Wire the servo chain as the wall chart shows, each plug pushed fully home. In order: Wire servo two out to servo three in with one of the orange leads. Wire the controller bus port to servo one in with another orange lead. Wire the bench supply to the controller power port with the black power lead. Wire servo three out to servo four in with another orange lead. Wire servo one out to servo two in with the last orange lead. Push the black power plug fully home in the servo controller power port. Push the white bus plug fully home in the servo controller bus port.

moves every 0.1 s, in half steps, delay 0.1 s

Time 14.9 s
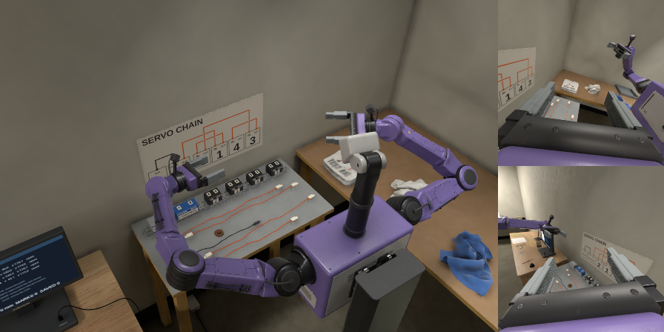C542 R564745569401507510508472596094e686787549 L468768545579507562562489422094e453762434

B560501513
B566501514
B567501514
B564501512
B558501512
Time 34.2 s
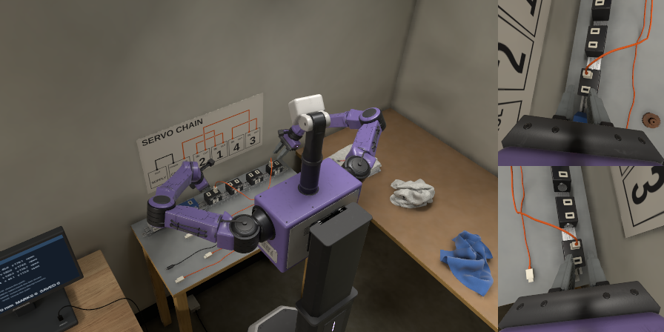C542 R531859662448585502448466579026e625776620 L449858608516586548552534421026e424781503

R516476482544516489500 L479480459508484545500
R519480476542518487500 L478484455507482543500
R518484472540520485500 L478486451503480543500
R520490468539522481500 L477492445499478542500
R520494466535526478500 L477496441493476541500
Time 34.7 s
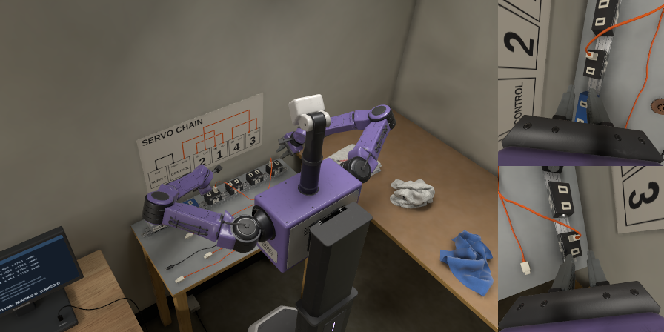C542 R534855659456584531452449571026e630771617 L445854600487584552547552429026e424774500

R523498465532528474500 L476500436489474539500
R525504463526528469500 L476504434482472534500
R527510461519528464500 L476508432476472531500
R529516459513526461500 L476514432468472526500
R529518461507526459500 L478518433463474523500
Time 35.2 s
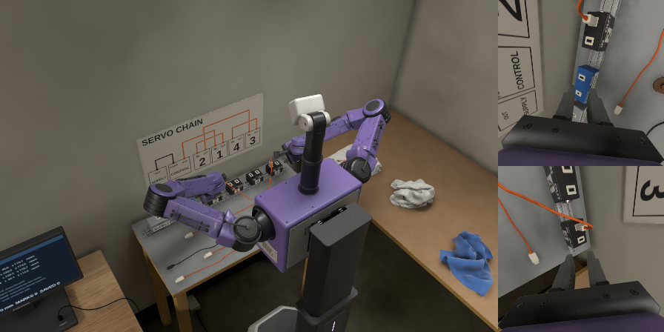C542 R539854651479581555455442568026e622765619 L440854587457581540545558432026e426767503

R531524464502524456500 L480520437459476519500
R528526469498520455500 L484522439458480515500
R526530471494518455500 L485524444456482513500
R523530475490516454500 L486526448454484510500
R521530478488514454500 L488528454452486510500
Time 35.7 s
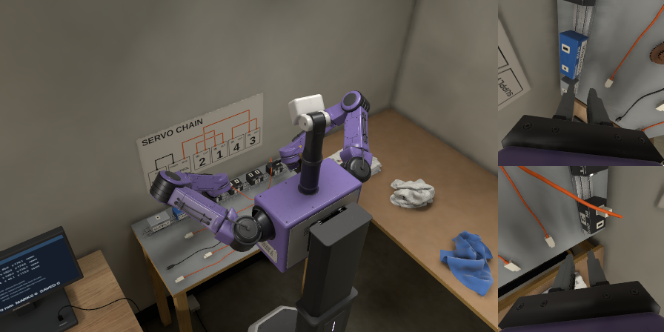C542 R546860643516581557450457575026e595758622 L436858573441580507549543424026e433762515

R518530482488512454500 L491530459453488508500
R516530484488510454500 L492530465453490506500
R516530486486508454500 L494532469453492506500
R514528488486506454500 L495532473453494504500
R511526491485504458500 L497530479455496504500
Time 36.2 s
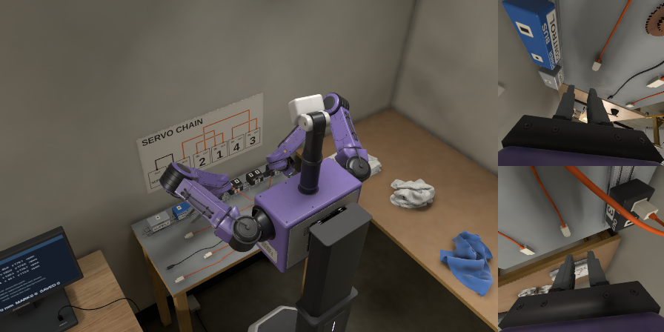C542 R549866640544575549446479582026e580761622 L434864565437575478554521418026e438765525

R509522495488502464500 L498526486463498503500
R506518497491502475500 L499522490473498503500
R504514497496500483500 L501518494484500502500
R502512498 L501516496
R500510498 L500512498
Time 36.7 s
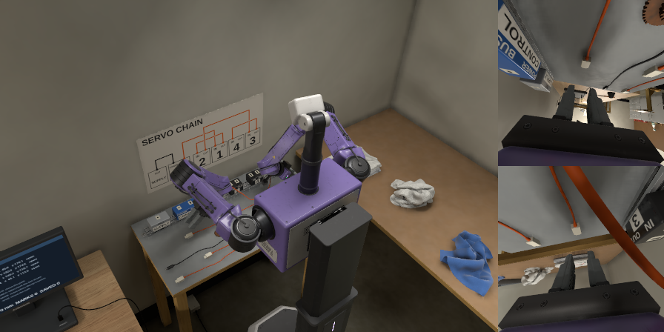C542 R551870639562566542445499583026e567767621 L434870562437566459555501417026e444771534

R500508500 L500510498
L500504500500500500500
L500502500
hold
hold
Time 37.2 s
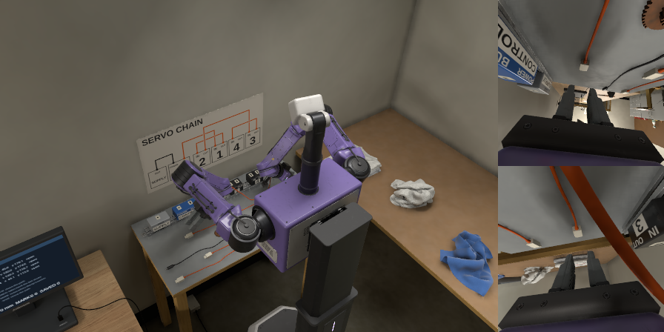C542 R551872639563565542445500583026e566769621 L434872562436565458555500416026e445772535

R500514500 L500516502
R498530502 L500532502
R498550502498500500500 L500550502
R498558504 L498558502
R500554502 L498554502
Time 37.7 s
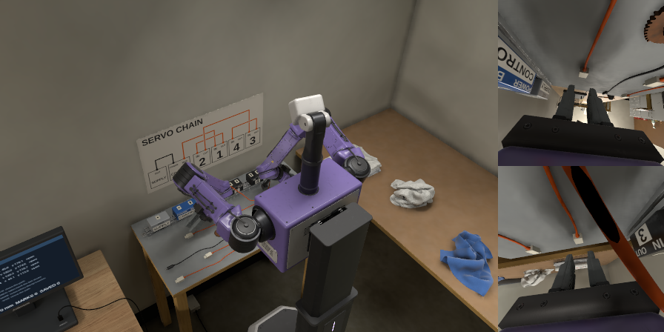C542 R551877639563565542445500583026e565772621 L434877562436565458555500416026e445776537

R500542500500500500500 L500544502
R500528500 L500528500
R500518500 L502518500
hold
hold
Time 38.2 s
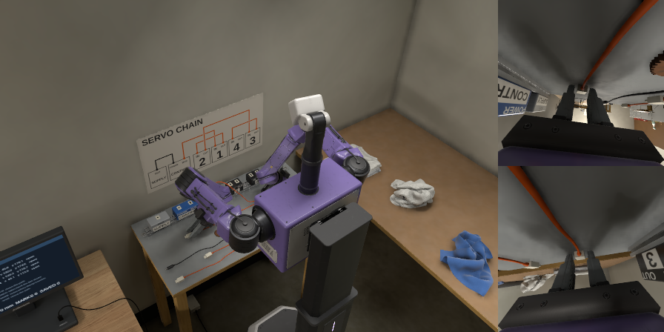C542 R551885639564565542445500583026e563779621 L434885562436565458555500416026e446783538

L500500500
hold
hold
R500500498500500500474 L500500500500500500474
hold
L500500500
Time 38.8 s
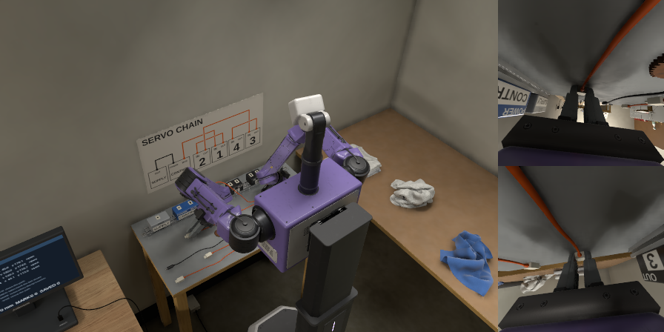C542 R551885639563565542445500583016e563779621 L434885562436565458555500416016e446783538

R500500500
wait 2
R500492500502500502500 L500496500
R498480498501500504500 L500488500504500499500
R494466497504500513500 L500478502514500498500
R489456495509500525500 L501472504529500498500
R483452492513498538500e565450514 L501470504539502497500
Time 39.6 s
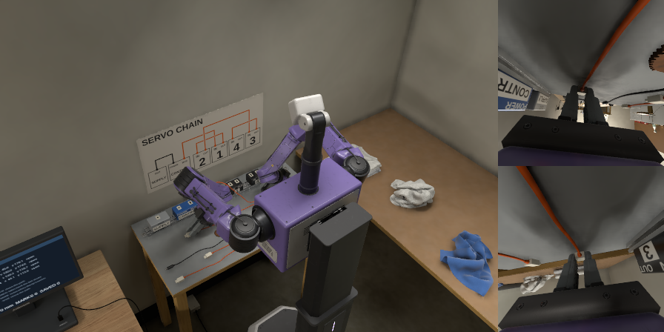C542 R550880639559568543445495583016e566775622 L434882563437568463555505416016e444780536

R479452489515496544500 L503470504545504496500
R475452487514494546500 L505468507547506494500
R472452486512492546500 L505466509547506494500
R468452484512490546500 L505466509547508494500e455470428
R464450481513490544500 L505464509545510492500
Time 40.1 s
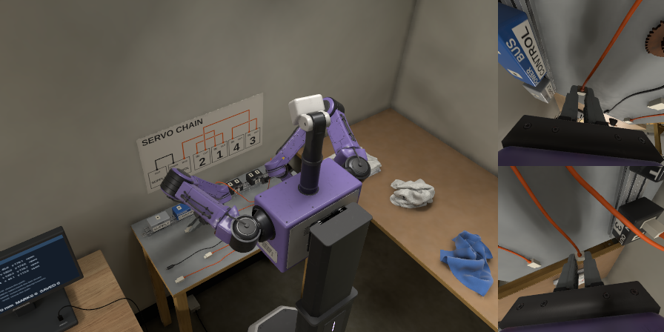C542 R546871637536578551447472580016e578766624 L434876564438578487553528420016e436773526

R460450479511488544500 L507462509545514492500
R456448478509486543500 L507460509544516489500
R453448476507482543500 L509458509544518487500
R449446475504480545500 L511454509540518485500
R443446471501478542500 L511452511538522483500
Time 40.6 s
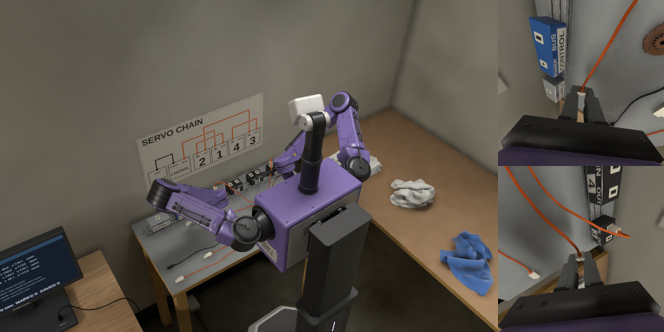C542 R536859631501581559453449571016e593759623 L436867566446581522547551428016e427767504

R435446470495476542500 L513450512535524478500
R430448467489474537500 L512450514530526474500
R423452468482472534500 L512448516524526469500
R423458468476472531500 L509450521516526466500
R421464472468474526500 L507454525511526463500
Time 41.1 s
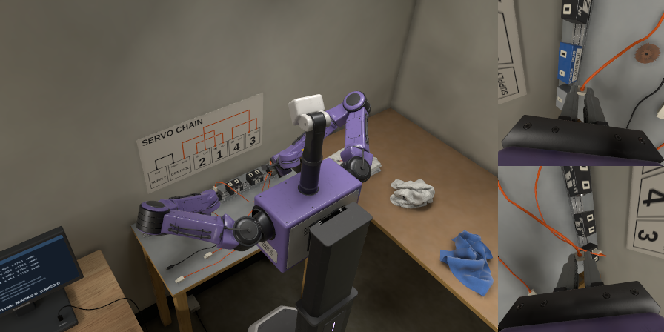C542 R523850625472581551455442568016e603759622 L438857569465582546545558432016e423768484

R420472476465476522500 L504460529505524460500
R422480480462478517500 L502466531501522458500
R424488480458480515500 L498472534498518455500
R428494483456482515500 L496478534496516455500
R431498487454484512500 L496482534492514453500
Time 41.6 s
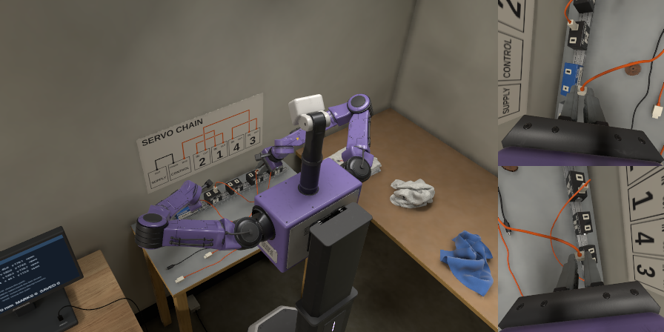C542 R507845620454586523451454574016e607763623 L439850575497586551549546426016e424769472

R435500490452486510500 L496488532490514454500
R437502490452488510500 L496492532488512452500
R439506490451490508500 L496496530488510454500
R442512493451492508500 L496500530488506452500
R444516495451494506500 L498502528488506454500
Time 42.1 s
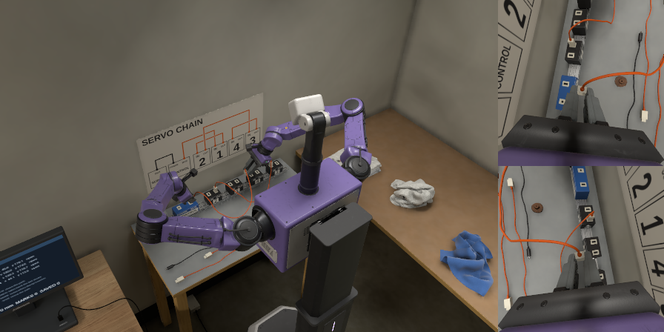C542 R492845617448584486446480581016e600772626 L437848582533584542554520418016e422772480

R452518496455496506500 L499506524487504456500
R462518495463498505500 L502506518490502465500
R472518496473500505500 L500510514493500475500
R480518497484500502500 L501512508
R486516498 L499512504499500494500
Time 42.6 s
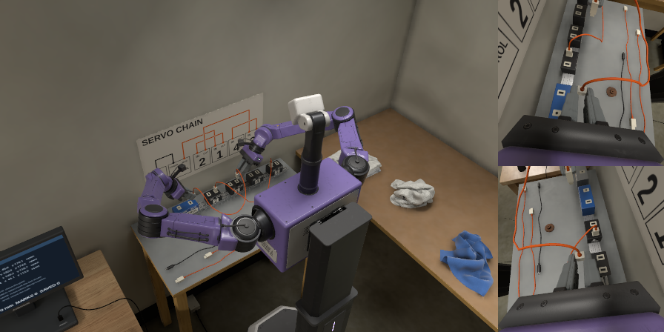C542 R485848617446577466445498583016e595781628 L437849586553577536555501417016e422776488

R492512501 L502510502
R496508499
hold
R500502500 L500500500
hold
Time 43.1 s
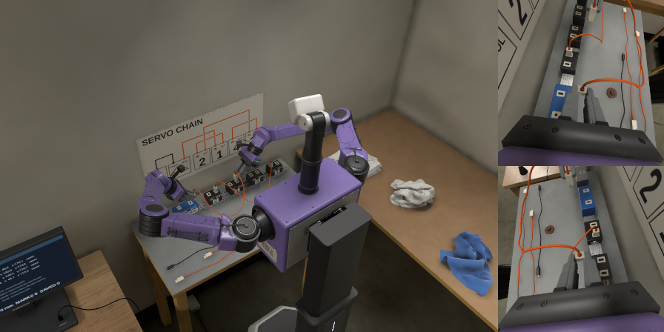C542 R483851617446576464445500583016e593784628 L437851586554576536555500417016e421778490

hold
hold
hold
R488504519 L490504519
R477510537500500502500 L477510537500500498500
R465528552498500504500 L467530554
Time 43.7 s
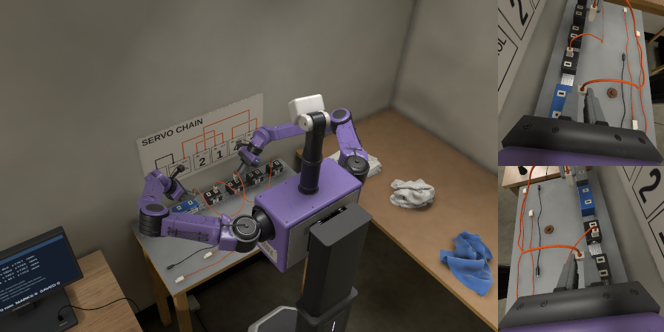C542 R482851618446576464445500583016e592784628 L437851588554576536555500417016e421778490

R465548554 L464548558501500496500
R473560541 L474560543
R485560524 L485560524
R495552507 L495552507
R500540500 L500542500
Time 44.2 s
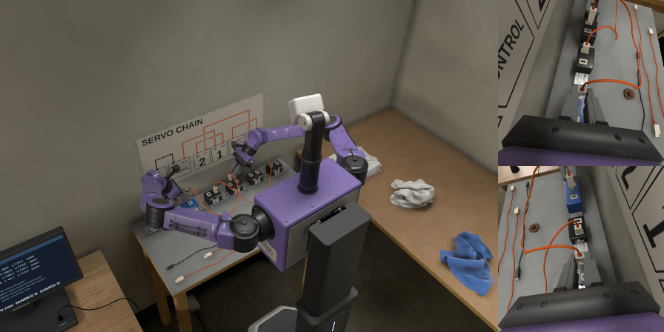C542 R476861627445575463444500583016e584791627 L431861597556575536555499417016e423785503

R500530500 L500530500
R500520500 L498520500
R500514502 L500514500
R500512500 L500512500
R500512500 L500514498
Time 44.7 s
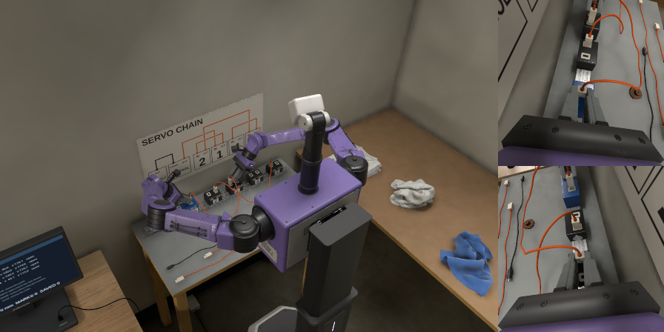C542 R476867627445575463445500583016e583795627 L431867597555575537555500417016e424789505

R500516500 L500516500
R500520500 L500524500
R500526500 L500526500
R500524500 L500526500
hold
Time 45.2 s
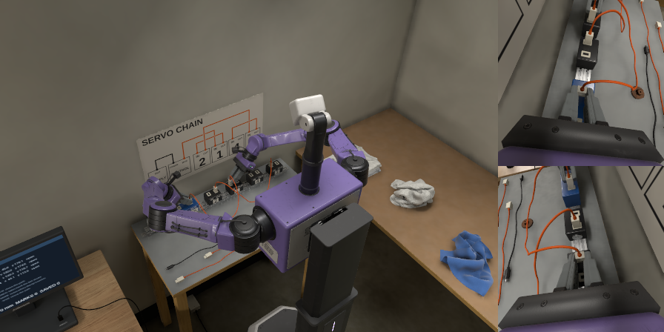C542 R476869627444574463445499583016e582797626 L431868597556574537556500417016e424790505

R500510500 L500512500
R500506500 L500508500
R500504500 L500506500
hold
hold
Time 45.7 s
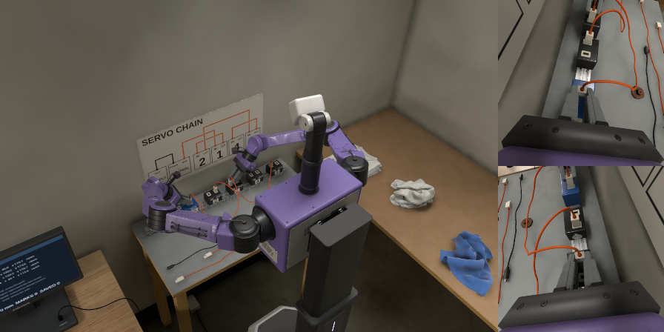C542 R476869627444574463445500583016e582797626 L431868597556574537556500417016e424790505

R500500502500500500500 L500500502500500500500
hold
hold
hold
R500500500 L500500500
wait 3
R500500500500500500515 L500500500500500500515
R500500500500500500509 L500500500500500500509
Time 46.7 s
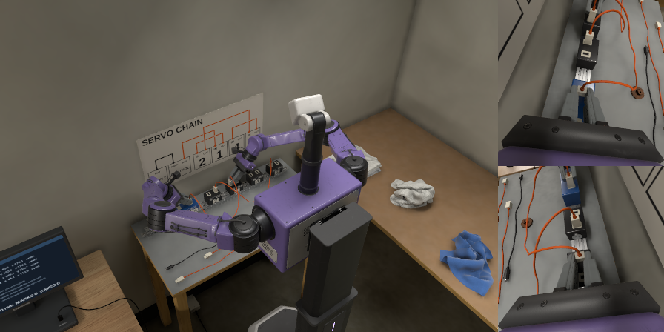C542 R476869627444574463445500583019e582797626 L431868597556574537556500417016e424790505

hold
hold
hold
R504498502 L498498498
R507494505 L493496495
R513482508504500499500 L487484490501500504500
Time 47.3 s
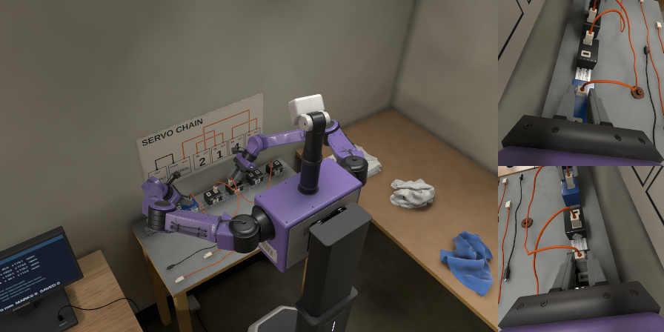C542 R477868627444574463445500583025e583797627 L431868596556574537556499417025e424790505

R517470508508500499500 L479470487501500508500
R521458507518500498500 L476456483506500519500
R524454505531502498500 L472452480510500532500
R522452499543502495500 L471452476513498542500
R521454493549504494500 L471452474514496546500
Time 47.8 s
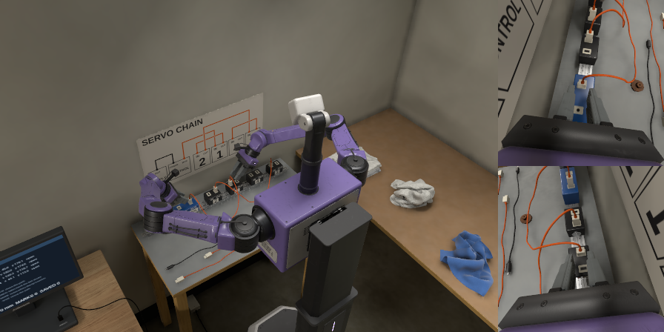C542 R480862629445579473445490583025e587791628 L426862594546579540555509417025e423785499

R518454486549506494500 L470454468516494546500
R519456478549508494500 L472456464516492546500
R518460470547510492500 L473458456514490546500
R519464464547512492500 L476458451512488548500
R519468458546516490500 L479464443510484548500
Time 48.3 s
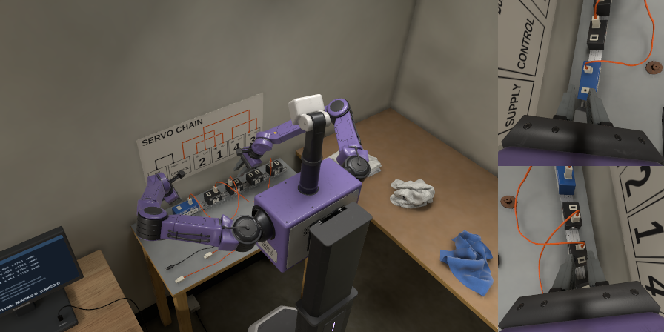C542 R485852624448585508448461577025e588766625 L420851585512585551551539423025e422772480

R518470452546518488500 L480470435508482545500
R519474446544522485500 L483478425504480545500
R518480438543524481500 L484486417498478544500
R521488432537526477500 L487496410493474541500
R526496425534528472500 L488506404487472541500
